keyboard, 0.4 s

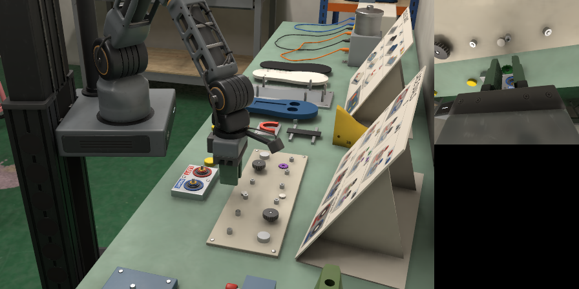R 26 563 939, 1 100 0, -26 0 -96, 22. Base. Camera 1469, 0 46 89, 100 1 0

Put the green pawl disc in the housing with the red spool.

> a42 r1 w56 q2 x8
